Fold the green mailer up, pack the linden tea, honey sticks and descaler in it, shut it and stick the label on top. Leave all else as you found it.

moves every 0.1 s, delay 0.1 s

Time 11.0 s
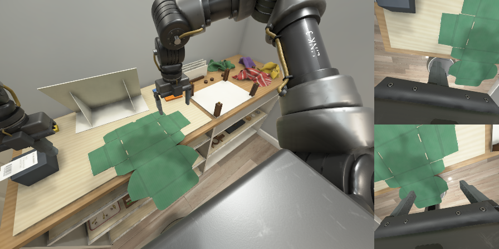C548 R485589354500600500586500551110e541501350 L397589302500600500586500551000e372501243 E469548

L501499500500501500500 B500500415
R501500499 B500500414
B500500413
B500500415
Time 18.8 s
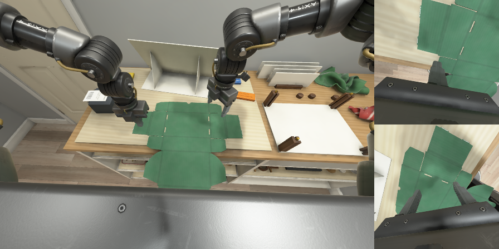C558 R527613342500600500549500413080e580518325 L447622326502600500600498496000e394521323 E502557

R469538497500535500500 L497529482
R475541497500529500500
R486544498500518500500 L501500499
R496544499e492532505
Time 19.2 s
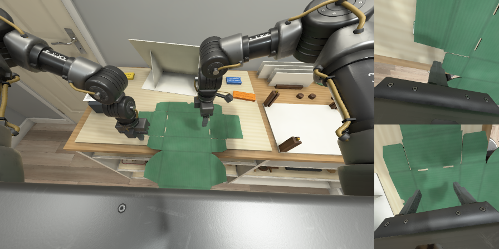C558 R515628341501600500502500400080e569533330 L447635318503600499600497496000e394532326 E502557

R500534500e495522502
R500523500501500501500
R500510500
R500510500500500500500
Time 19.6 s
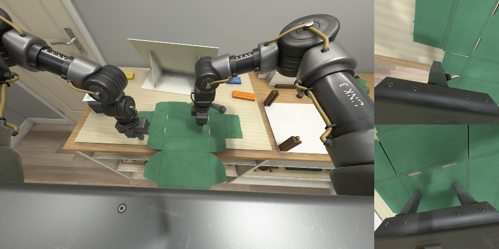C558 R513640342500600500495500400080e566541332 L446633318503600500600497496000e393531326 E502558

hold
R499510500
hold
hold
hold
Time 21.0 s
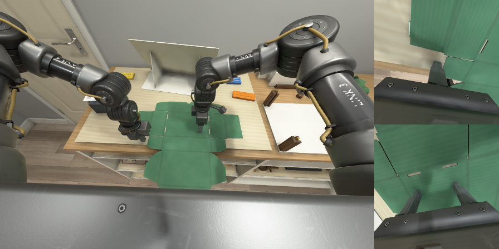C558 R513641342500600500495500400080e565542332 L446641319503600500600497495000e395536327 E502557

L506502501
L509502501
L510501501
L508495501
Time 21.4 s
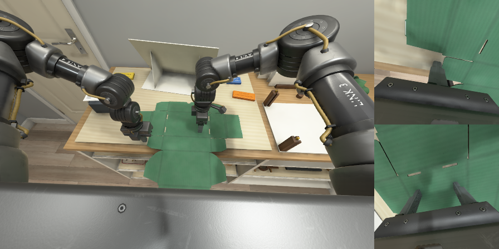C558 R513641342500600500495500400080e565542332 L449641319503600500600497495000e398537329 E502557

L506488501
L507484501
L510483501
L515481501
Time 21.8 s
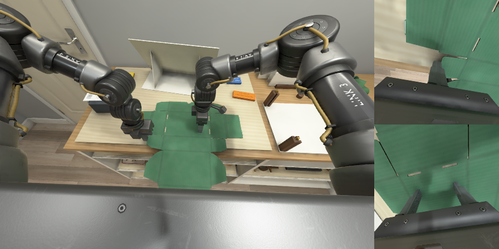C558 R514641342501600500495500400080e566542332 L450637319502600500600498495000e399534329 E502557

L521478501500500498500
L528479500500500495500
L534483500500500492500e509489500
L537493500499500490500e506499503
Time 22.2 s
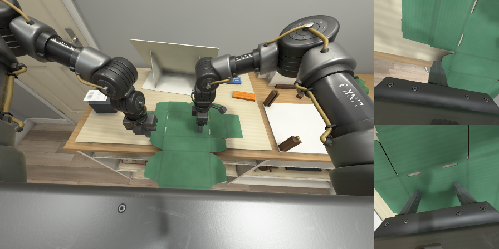C558 R514641342501600500495500400080e566542332 L457627319505600500600495495000e403526329 E502557

L537502500499500489500e506509505
L534511500499501490500
L530514500500501490500
L525519500500500490500
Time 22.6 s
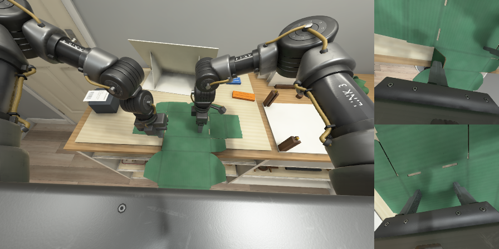C558 R513641342500600500495500400080e565542332 L471628318518598499598482495000e406528330 E502557

R499509501 L521523500499499490500
L516524501499500492500
L512522501500500495500
L507514501
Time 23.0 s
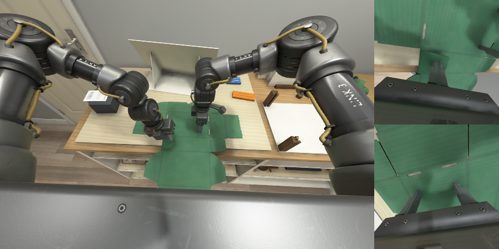C558 R513641342501600500495500400080e565542332 L479637318530595498595470495000e405541332 E502557

L502503502500500500500
L494484507500500504500
L487469515500500509500e506458498
L478467527500500511500e503454494
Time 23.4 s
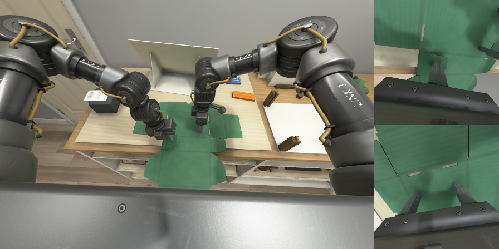C558 R513641342501600500495500400080e565542332 L479635319527596499596473495000e406542332 E502557

L472475539500500511500e497464492
L469486548500500509500e492479493
R500509501 L469493552500500508500e493487495
L470501553500500507500e497496498
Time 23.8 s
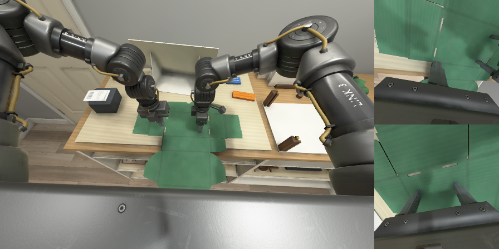C558 R513641342501600500495500400080e565542332 L468626334514599499599486495000e405527330 E502557

L472507552500500506500e502503501
L474513553501500504500e504508503
L475517553501500503500e507511505
L475519553501500503500e511516507
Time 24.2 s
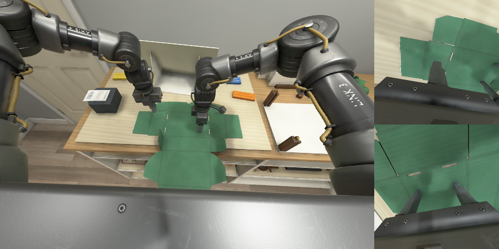C558 R513641342500600500495500400080e565542332 L457628355507600499600493495000e405527330 E502557

L477518550501500503500e510521507
L486513532e506519505
hold
hold
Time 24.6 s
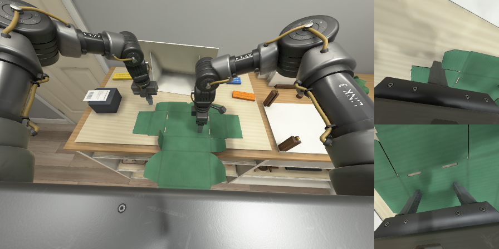C558 R513641342500600500495500400080e565542332 L449634371504600499600496495000e409535332 E502557

hold
hold
hold
hold
L500503502
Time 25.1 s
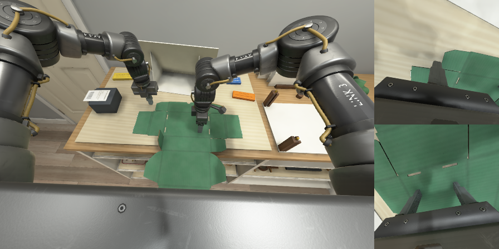C558 R513641342500600500495500400080e565542332 L449634371504600500600496495000e409535332 E502557

hold
hold
hold
L499512501
L499522500
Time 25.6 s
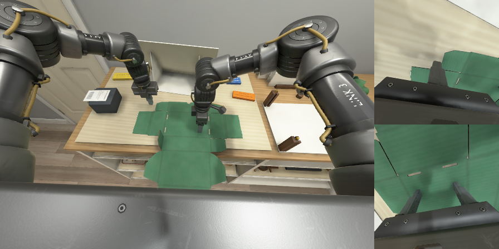C558 R513641342500600500495500400080e565542332 L449634371504600500600496495000e409535332 E502557

L499523500
L501515502
L504508502
L506503501
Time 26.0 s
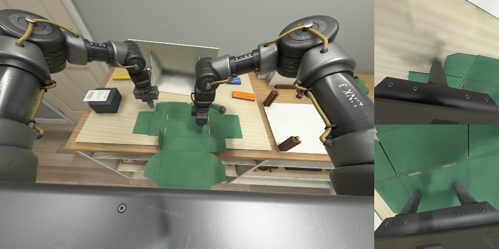C558 R513641342500600500495500400080e565542332 L449642370504600500600496495000e409540333 E502557

L509503501499500500500
L511502501
L510497501
L507490501
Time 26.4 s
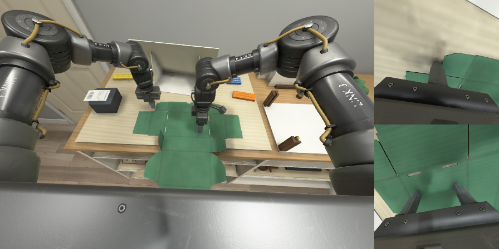C558 R514641342501600500495500400080e565542332 L451642370502600500600498495000e412541334 E502557

L508485501
L511483501
L516481501
L522478500500501498500
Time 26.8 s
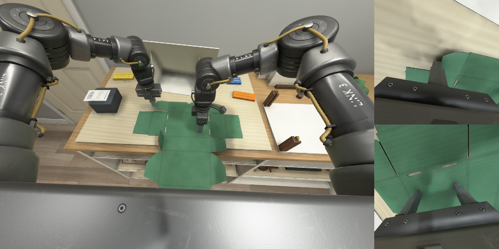C558 R514641342501600500495500400080e566542332 L453636370502600500600498496000e413537334 E502557

L529479500500501495500
L535484500499501492500
L537494500499501490500
L537504500499500489500
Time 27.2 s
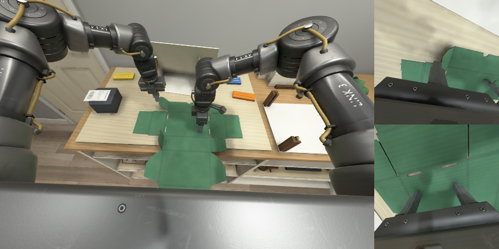C558 R514641342501600500495500400080e566542332 L463626370508600500600492495000e416532334 E502557

L534512500499500490500
L530514500500500490500
R499509501 L525520499500500490500
L521524500499500490500e497521502
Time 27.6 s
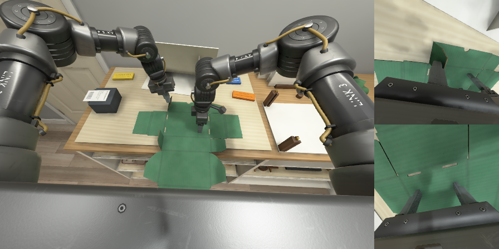C558 R513641342500600500495500400080e565542332 L475629369520598499598480495000e417537334 E502557

L516525501499500492500
L513523501500500495500
L507515501
R500506500500499500497 L502503502500500500500
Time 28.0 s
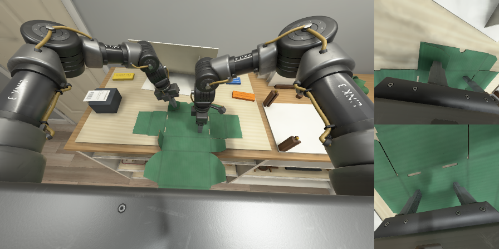C558 R513641342501600500495500400080e565542332 L482639369530595498595470495000e417546335 E502557

R502487498500496501500 L496483502500500505500
R505468495500491501485 L490462502500499510510
R515468489501481501500 L485450500500497513507
R523484480501471500487 L482453495500492514525
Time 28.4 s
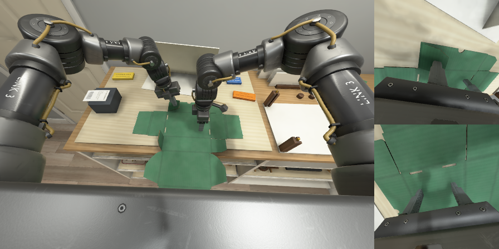C558 R514636340500600500500500400065e568538330 L481633368524597499597476496000e419540333 E502557

R527498477501466500500 L489468489498479512500
R527502479500464500487e524491495 L498483486497465509540
R526504480500464500500 L505495482497457506536e509496500
R527503479500464500487 L509498479497454505540e512499501
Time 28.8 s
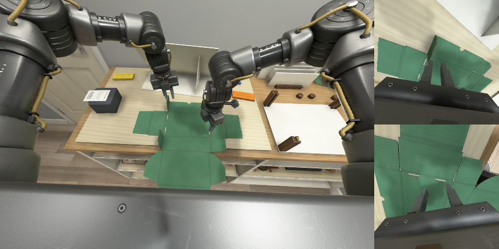C558 R524632333499600501543502410039e577532329 L477619366509600501597491523027e421529333 E502557

R526503477500465501500 L510498477497454505530e514494500
R527503477500465501487 L511501475497453504524e515498501
R527503478501465501500 L509508473498453503500e510498500
R527503479501464500487 L506519469498453502500e505509502
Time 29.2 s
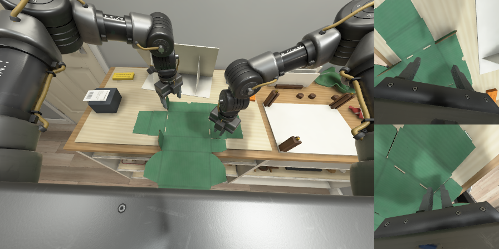C558 R535633324498600501581502442013e587531327 L480618357502600501564498577080e426528333 E502557

R526503478500464500500 L502531469499458501500
R523502479500467500500 L501539472500467501500
R515502487500479500500 L500543483500481500500
R507502495500491500500 L501542493
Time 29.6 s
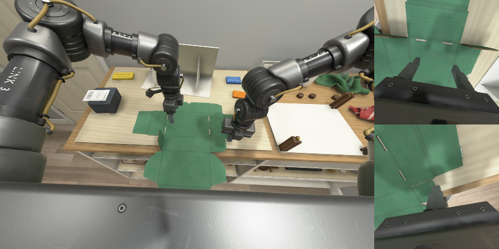C558 R545634315497600501599503487000e598531323 L482629345500600500512500599080e428535335 E502557

R501501500 L500533499
R499500500 L499522500
L500511500500500500500
hold
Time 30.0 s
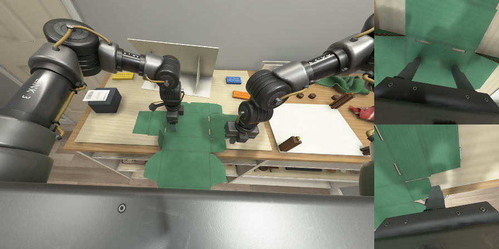C558 R547634314497600501600503495000e600532323 L483641343500600500505500600080e429545336 E502557

hold
hold
hold
hold
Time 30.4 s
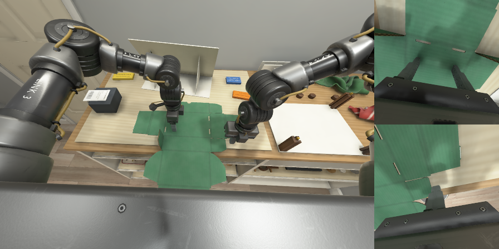C558 R547634314497600501600503495000e600532323 L482641344500600500505500600080e429545336 E502557

hold
R500501503
hold
hold
R500500502
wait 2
R501511509
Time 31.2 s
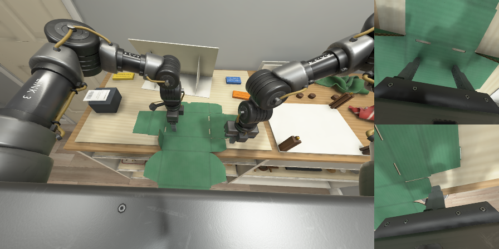C558 R547634314497600501600503495000e600532323 L482641344500600500505500600080e429545336 E502557

R502520515 L499510501
R502521513
R500515506
R497508502
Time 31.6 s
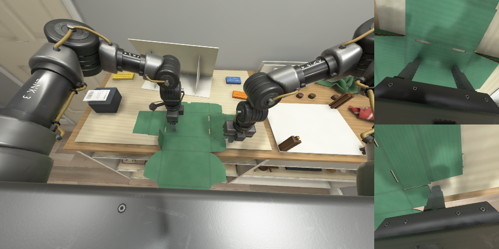C558 R547640318497600500600503495000e600537324 L482641343500600500505500600080e428545336 E502557

R494504502
R491502502
R490501502
R491495503
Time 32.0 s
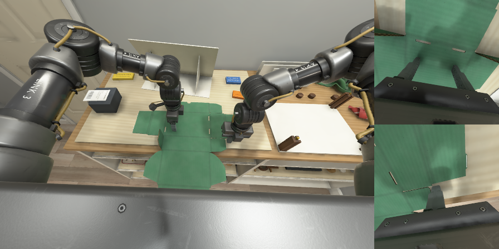C558 R546641318497600501600503495000e598538325 L482641344500600500505500600080e428545337 E502557

R494489503
R491484503
R489483503e492483500
R483480503
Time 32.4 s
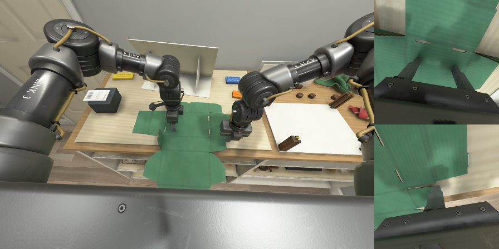C558 R544638318498600500600502495000e596535325 L482641344499600500505500600080e428545337 E502557

R478478504
R471479504500500505500
R466484504501500508500
R462493505501500511500
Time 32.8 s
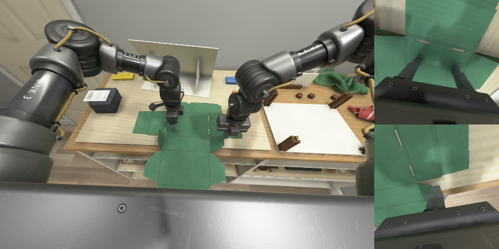C558 R538629319497600500600503495000e591527325 L482641344499600500505500600080e428545337 E502557

R463502505500500511500
R468507504500500510500
R471513503501500510500e495518505
R475520503501500510500
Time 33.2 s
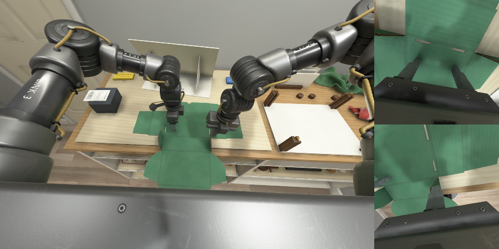C558 R524628319483599501598517495000e589530326 L482641343500600500505500600080e429545336 E502557

R479524503500500509500
R484525503500500507500
R488522502500500505500
R492514502
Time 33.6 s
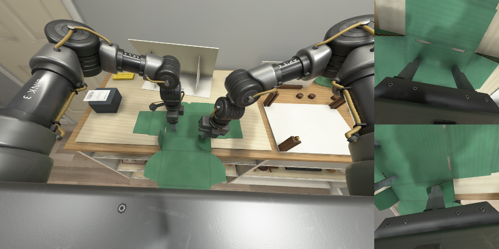C558 R515636320472596502596528495000e589541328 L482641344500600500505500600080e429545336 E502557

R497503501500500500500
R505484501500500496500
R514468502499500491500
R525466515499500489500
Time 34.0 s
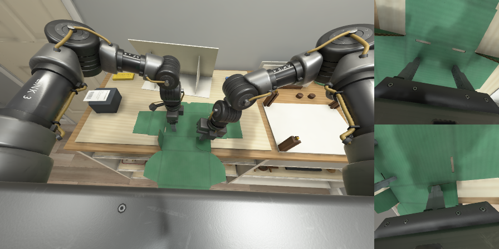C558 R514637320472596502596528495000e588542329 L482641344500600500505500600080e428545336 E502557

R532474530499500489500e506464492
R536486542499501491500e511477492
R536494547499500492500e509487494
R535502548499500493500e509495496
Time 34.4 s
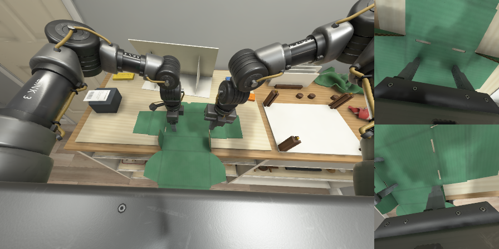C558 R528626332487599501599513494000e591528325 L482641344500600500505500600080e429545336 E502557

R533507550500500494500
R531512549500500496500
R530516549500500497500
R530518549500500497500
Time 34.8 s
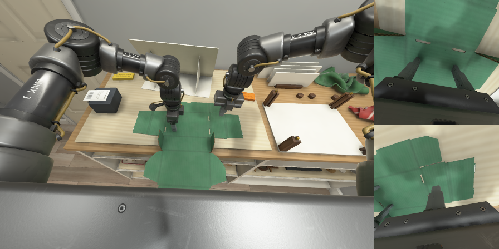C558 R539628349493600500600507495000e592528325 L482641344500600500505500600080e429545336 E502557

R527518545500500497500
R517512530
R506505513
hold
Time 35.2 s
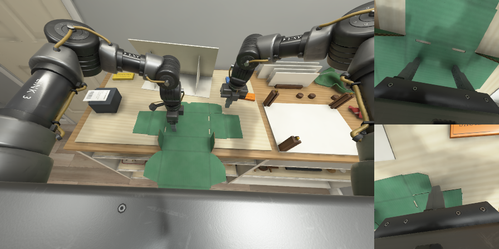C558 R550634365496600499600504494000e590534327 L482641343500600500505500600080e428545336 E502557

hold
hold
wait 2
R499503502
hold
